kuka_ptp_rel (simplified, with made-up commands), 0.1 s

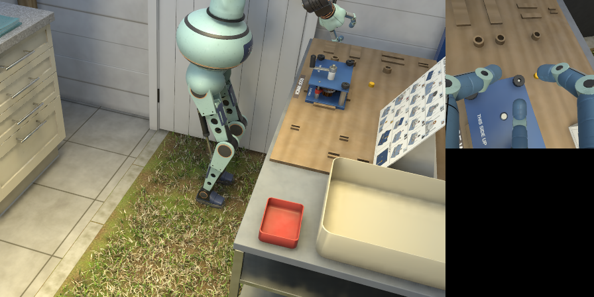R joints 44 30 101 58 75 -35, 463 -180 1086, 42 68 -59, 79 -60 -13, 46, tips 0 -31 147, 27 15 147, -27 15 147. Torso joints 310. Base. Camera 465 -1941 1755, -18 79 -59, 96 28 8

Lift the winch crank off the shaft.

PTP_REL {A1 2.78, A2 -0.08, A3 4.02, A4 5.17, A5 1.99, A6 2.83}
GRIP(45.8)
